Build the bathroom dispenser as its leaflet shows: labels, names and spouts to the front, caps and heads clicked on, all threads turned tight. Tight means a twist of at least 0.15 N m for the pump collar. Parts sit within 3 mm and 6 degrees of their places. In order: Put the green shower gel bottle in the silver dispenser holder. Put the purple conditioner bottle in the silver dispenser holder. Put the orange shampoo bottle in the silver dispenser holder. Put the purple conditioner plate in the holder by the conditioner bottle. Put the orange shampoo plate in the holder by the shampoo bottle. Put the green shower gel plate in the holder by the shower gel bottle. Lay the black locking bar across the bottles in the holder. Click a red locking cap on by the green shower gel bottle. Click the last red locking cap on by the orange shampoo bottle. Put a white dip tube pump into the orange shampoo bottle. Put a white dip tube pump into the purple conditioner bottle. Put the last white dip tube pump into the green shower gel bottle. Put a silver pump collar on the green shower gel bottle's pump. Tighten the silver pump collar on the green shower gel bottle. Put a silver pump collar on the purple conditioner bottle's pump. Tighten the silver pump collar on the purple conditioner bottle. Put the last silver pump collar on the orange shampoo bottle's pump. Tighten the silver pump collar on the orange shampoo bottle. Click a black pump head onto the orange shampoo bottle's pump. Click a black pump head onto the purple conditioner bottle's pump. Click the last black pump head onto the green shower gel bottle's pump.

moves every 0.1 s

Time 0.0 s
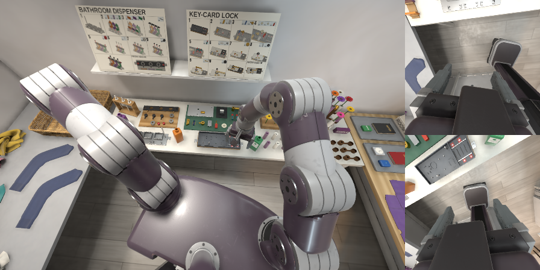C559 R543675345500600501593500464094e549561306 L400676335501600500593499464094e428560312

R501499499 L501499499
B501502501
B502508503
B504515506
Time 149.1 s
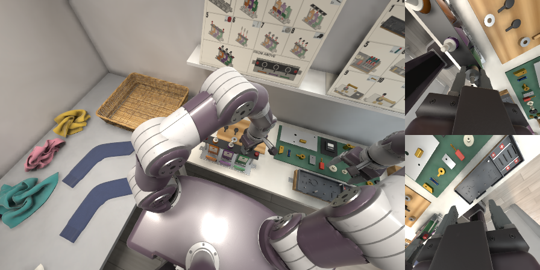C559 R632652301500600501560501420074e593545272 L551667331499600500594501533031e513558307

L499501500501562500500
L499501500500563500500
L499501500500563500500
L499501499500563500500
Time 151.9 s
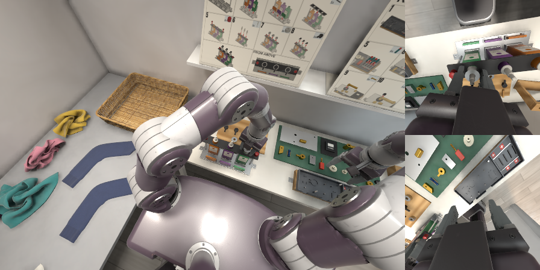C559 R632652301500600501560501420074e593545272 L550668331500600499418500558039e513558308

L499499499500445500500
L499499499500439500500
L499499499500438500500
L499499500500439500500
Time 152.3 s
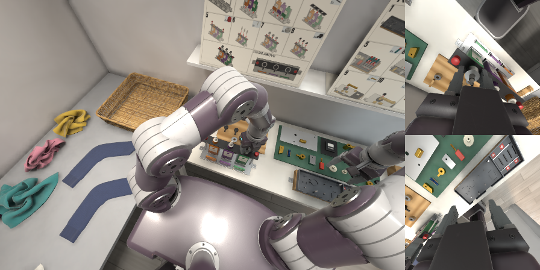C559 R632652301500600501560501420074e593545272 L551668331500600499403500475039e513558308

L499499500500439500500
L498500500500438500500
L498499499500439500500
L499499499500439500500
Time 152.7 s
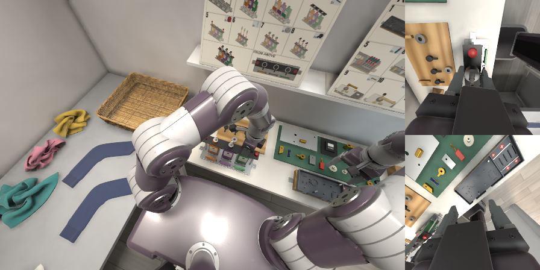C559 R632652301500600501560501420074e593545272 L551668331500600500458500409039e513558308

L499499499500438500500
L499500499499438500500
L499499500499438499500
L499499500500438499500
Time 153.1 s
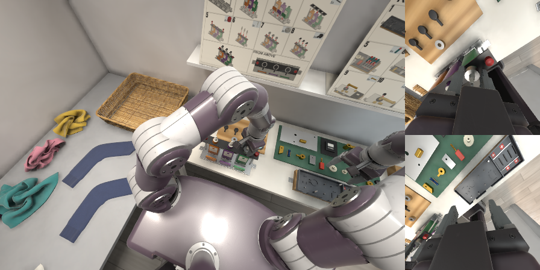C559 R632652301500600501560501420074e593545272 L551668331501600500545500411039e513558308

L498499499500439500500
L498499499500439500500
L499499500500439500500
L499500500500439500500
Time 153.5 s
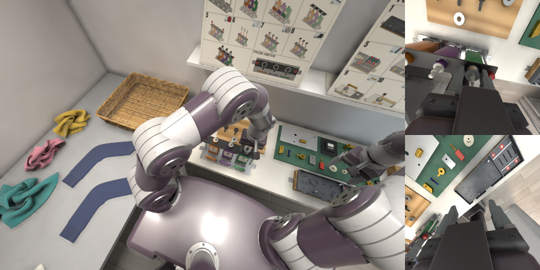C559 R632652301500600501560501420074e593545272 L551668331499600500598501479039e513558307

L499500499500465500461
L499499499500513499500
L499499499500548499500
L499499500500561500500
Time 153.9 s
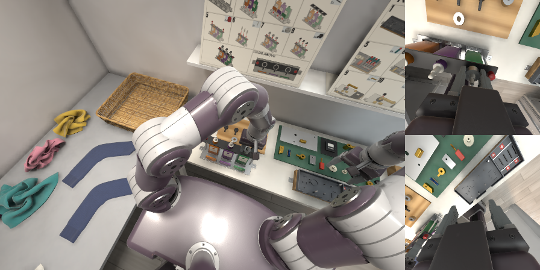C559 R632652301500600501560501420074e593545272 L551668331500600500590500457032e513558307

L499499499500562500500
L500499499500562500500
L499499499500562500500
L499499500500561500500
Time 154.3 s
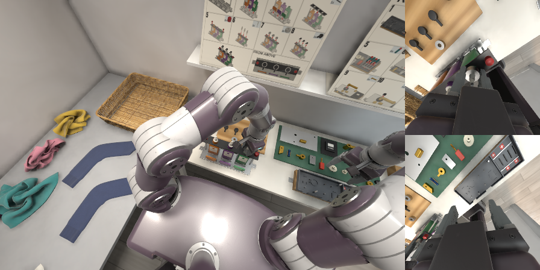C559 R632652301500600501560501420074e593545272 L551669331500600500522500403032e513558307

L499499500500561499500
L499499499500561500500
L499499499500561500500
L499499499500562500500
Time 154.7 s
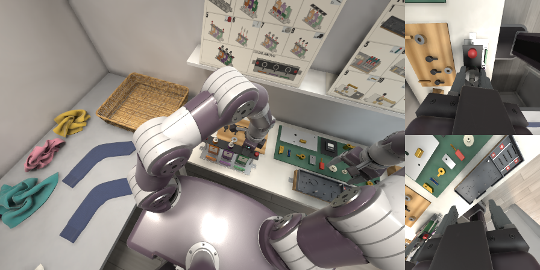C559 R632652301500600501560501420074e593545272 L551669331500600499438499421032e513558308

L499499499500562500500
L499499499500561500500
L498499500500562500500
L498499500500562499500
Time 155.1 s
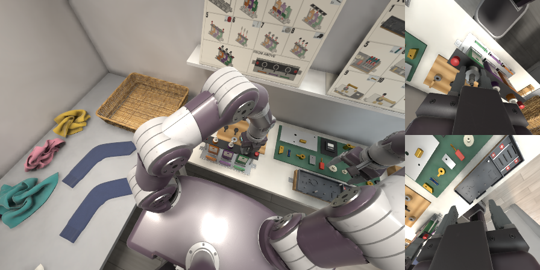C559 R632652301500600501560501420074e593545272 L550669331499600499400499499032e514558308

L499499500500561499500
L499499500501561500500
L499499500501548500500
L499499499500525500500
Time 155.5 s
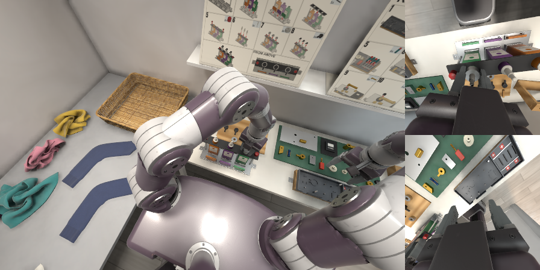C559 R632652301500600501560501420074e593545272 L550669331499600499426500567032e514558308

hold
hold
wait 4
L498498500
hold
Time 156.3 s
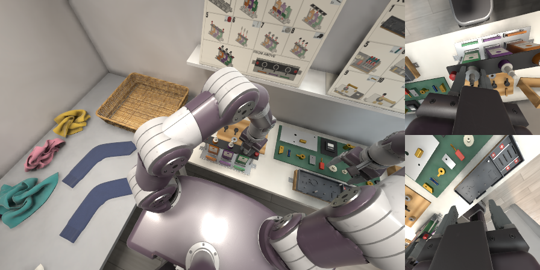C559 R632652301500600501560501420074e593545272 L550669331499600499428500569032e514558308

L498499499
hold
hold
L499499499500500500510
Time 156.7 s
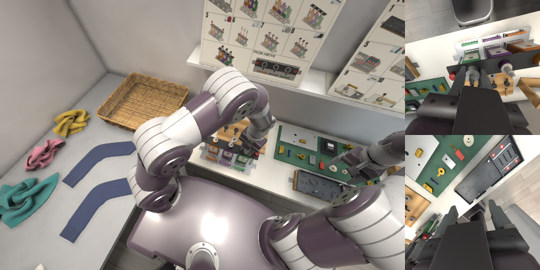C559 R632652301500600501560501420074e593545272 L550669331499600499427500569032e514558308

L499499499500500500508
hold
L498499500
L498499500500487500500
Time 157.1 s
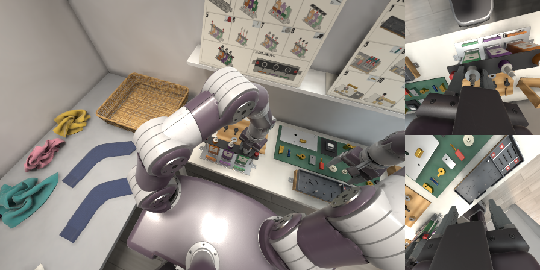C559 R632652301500600501560501420074e593545272 L550669331499600499427500569040e514558308

L499499500500463500500
L499499499500445500500
L499499499500439500500
L499499499500439500500
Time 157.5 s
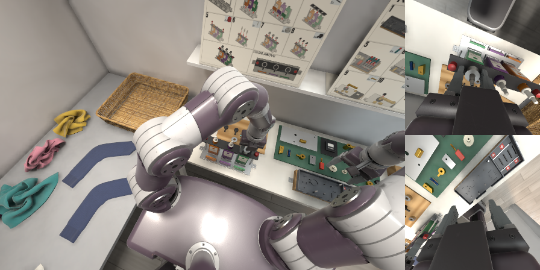C559 R632652301500600501560501420074e593545272 L550669331499600499400499508040e513558308

L499499500500439500500
L499499500500439500500
L499499500500438500500
L499499500500438500500
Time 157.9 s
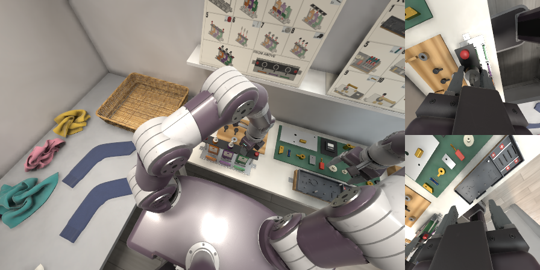C559 R632652301500600501560501420074e593545272 L550669331500600499431499428040e513558308

L499499499500438500500
L499499499500439500500
L498499499500439500500
L498499500500439500500
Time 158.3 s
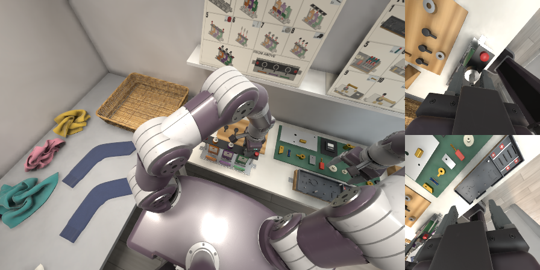C559 R632652301500600501560501420074e593545272 L550669331500600500513500401040e513558308

L499499500500438500500
L499499500500438500500
L499500499500438499500
L499500499500438499500
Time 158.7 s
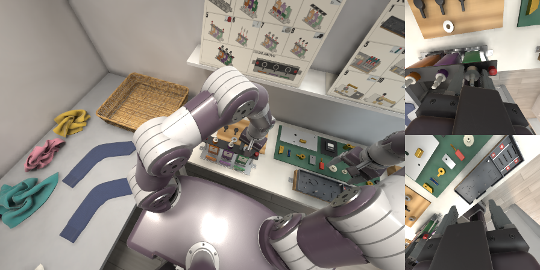C559 R632652301500600501560501420074e593545272 L550669331500600500585500448040e513558308

L499499499500439500500
L499499500500438500500
L498499500500439500500
L498499499500439499500
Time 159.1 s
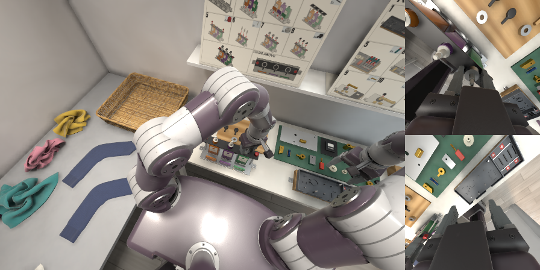C559 R632652301500600501560501420074e593545272 L550669331499600500594501534040e514558308

L499499499500439499500
L499499499500465500460
L499499500500512500500
L499499500500548500500
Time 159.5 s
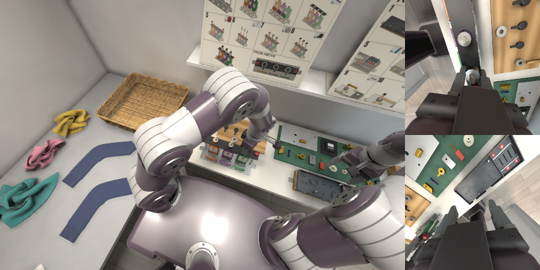C559 R632652301500600501560501420074e593545272 L550669331499600500572501569032e514558308

L499499499500561500500
L499500499500562500500
L499500500500561500500
L499499500500561500500
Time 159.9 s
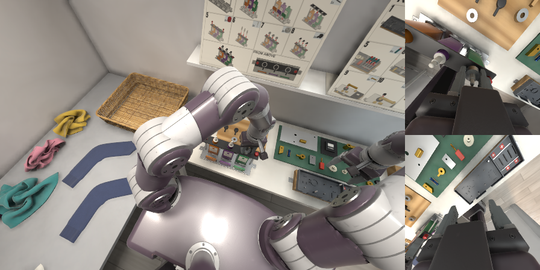C559 R632652301500600501560501420074e593545272 L550669331500600500599500489032e514558308

L499499500500562500500
L499499499501562500500
L499500499501562500500
L499499499500561500500
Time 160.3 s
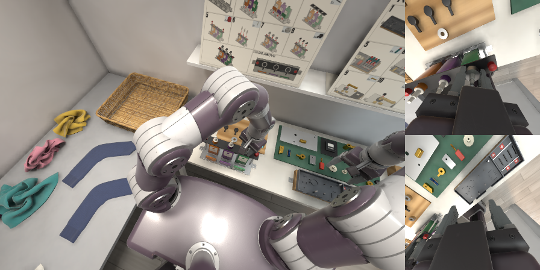C559 R632652301500600501560501420074e593545272 L550669331500600500553500415032e514558308

L499499500500561500500
L499500500500561500500
L499500499500561499500
L498499499500561499500
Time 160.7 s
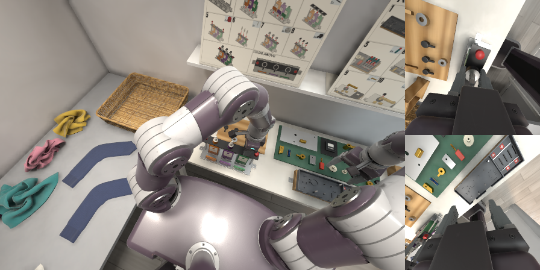C559 R632652301500600501560501420074e593545272 L551669331500600499468499405032e514558308

L498499499500561500500
L499500500500562500500
L499500499500563500500
L498500499501549499500
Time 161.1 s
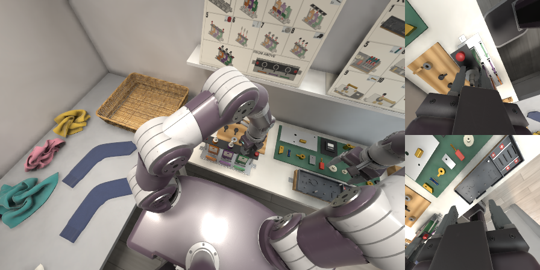C559 R632652301500600501560501420074e593545272 L550669331500600499407499464031e514558308

L498500500501527499500
L499499500500509500500
hold
hold
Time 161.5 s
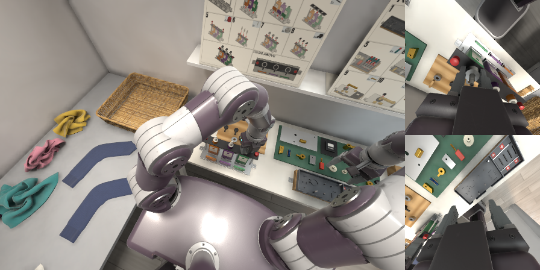C559 R632652301500600501560501420074e593545272 L550669331500600499401499487032e514558308

hold
L499499499500514500500
L499499499500527500500
L499499499500522500500
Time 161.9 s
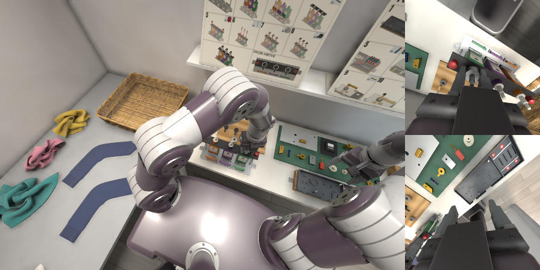C559 R632652301500600501560501420074e593545272 L550669331499600499400499508032e514558308

hold
hold
hold
L499499500500502500510
L499499500500502500508
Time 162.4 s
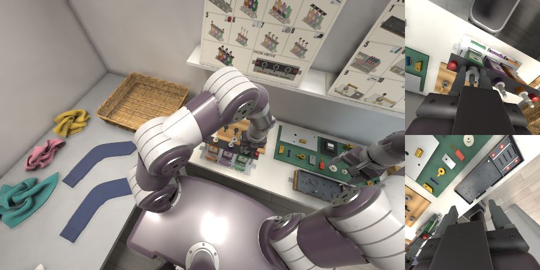C559 R632652301500600501560501420074e593545272 L550669331499600499401499511041e514558308

hold
hold
hold
hold
L498491499
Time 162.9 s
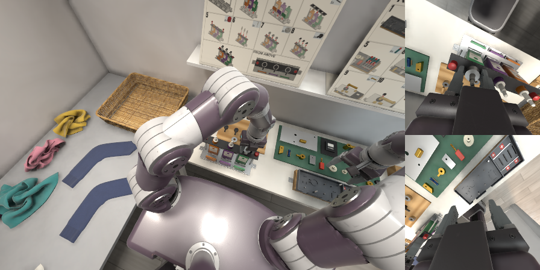C559 R632652301500600501560501420074e593545272 L550669331499600499401499513039e514558308

L498482500
L498473504500497499500
L497472510500493500506
L494490525500484500500
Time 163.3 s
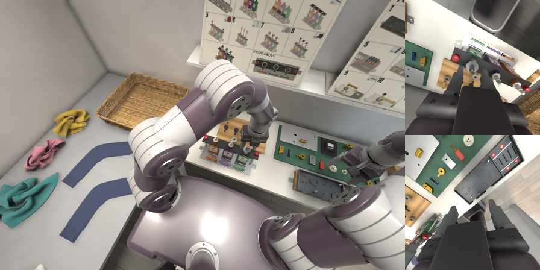C559 R632652301500600501560501420074e593545272 L550660333500600499400500508045e510553307

L491513539500474501500
L490526547501468500500
L490529548501468500500
L490534543501470500500
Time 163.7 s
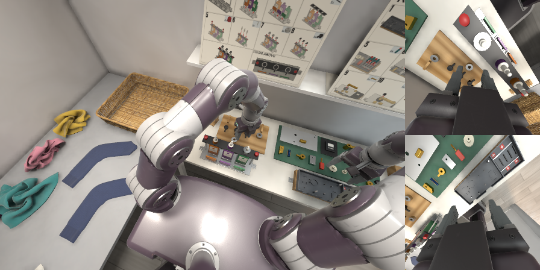C559 R632652301500600501560501420074e593545272 L547668351500600499405499468045e511561318

L491539535501473500500
L494543523502483500500
L496543513
L498535505
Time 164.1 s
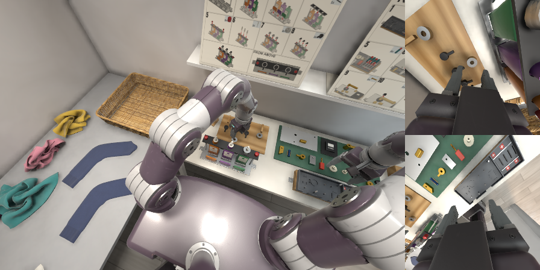C559 R632652301500600501560501420074e593545272 L544685362499600499416499445045e514576328

L498523501
L498511499
L499504499
hold
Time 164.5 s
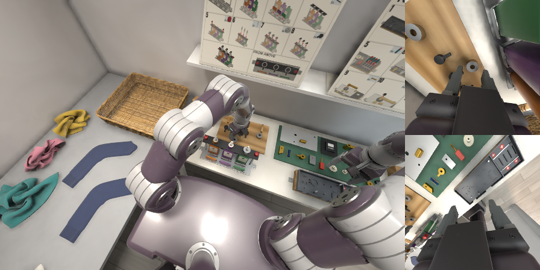C559 R632652301500600501560501420074e593545272 L544691362499600500416499445045e515580330

hold
hold
hold
L498505499
L498512499
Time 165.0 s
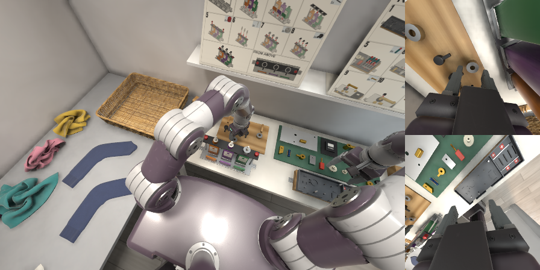C559 R632652301500600501560501420074e593545272 L544693362499600500416499445045e515581330

L499516499
L500516499500500499500
L499514499
L498510499
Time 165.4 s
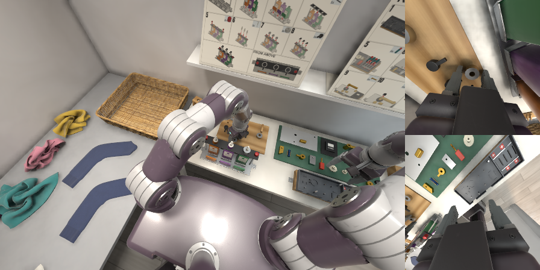C559 R632652301500600501560501420074e593545272 L544699362500600500416500445045e516586331

L499505500
hold
hold
L499498499500500500475
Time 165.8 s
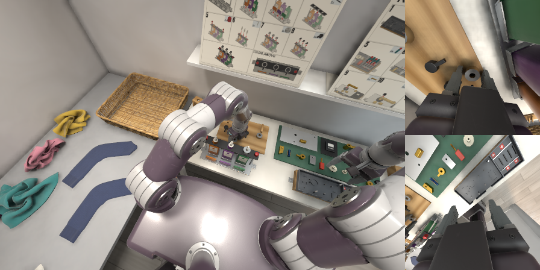C559 R632652301500600501560501420074e593545272 L544700362500600500416500445044e516587331

hold
hold
hold
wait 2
L499492499
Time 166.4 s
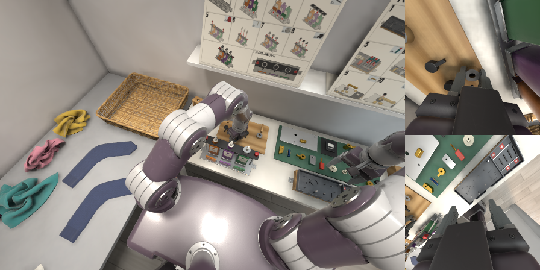C559 R632652301500600501560501420074e593545272 L544700362500600500416500445032e516587331

L498483498500498500500
L495472493500488500500
L491464487500478500500
L488458482500472500500
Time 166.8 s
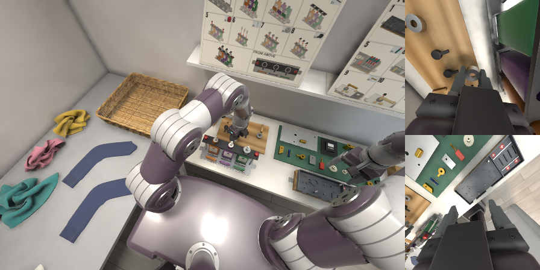C559 R632652301500600501560501420074e593545272 L542688358500600501430501429032e514577328

L487457481499470500500
L487456481498468500500
L488456481498468501500
L488456480499469501500
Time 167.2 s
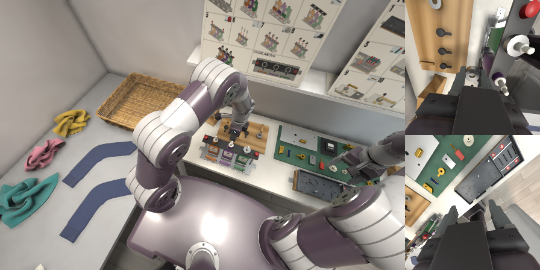C559 R632652301500600501560501420074e593545272 L538670351500600500468500405032e507561320

L488458480499469501500
L489463481499469500500
L490470483499469500500
L493480485499469500500
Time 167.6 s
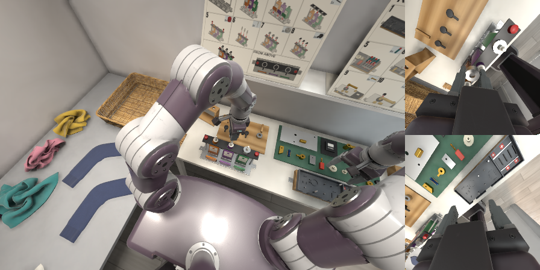C559 R632652301500600501560501420074e593545272 L534656343500600500512500401032e500549311

L495489487499469501500
L497495489499469501500
L497499491499470500500
L498502492500472499500
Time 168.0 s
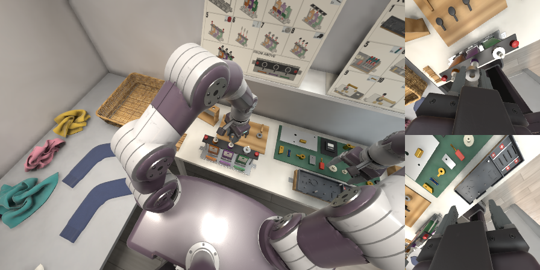C559 R632652301500600501560501420074e593545272 L533654339499600500554500416032e498547307

L498503493500476499500
L498502495499486500500
hold
hold
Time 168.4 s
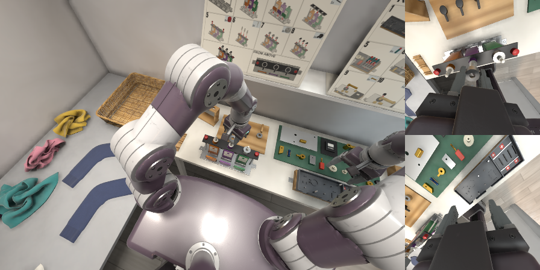C559 R632652301500600501560501420074e593545272 L533655338500600499567499426032e499547307

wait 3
L499499499
hold
hold
L499506498501500500500
L499512497
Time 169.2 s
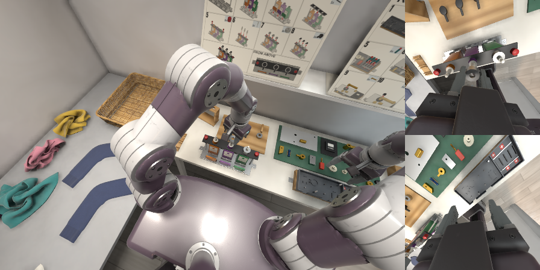C559 R632652301500600501560501420074e593545272 L533656338499600499567500426032e499547307

L499515498
Re500499500 L499514499500496500500e504511504
L499512499500477500500
L499509499500456499500
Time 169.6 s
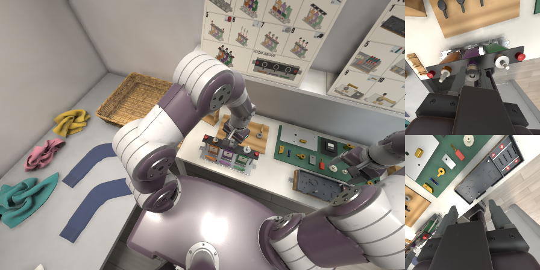C559 R632652301500600501560501420074e593545272 L533662337499600499576500435032e501551308

L499505499500445499500
L499502500500443499500
L499501500500443500500
L499502500500443500500
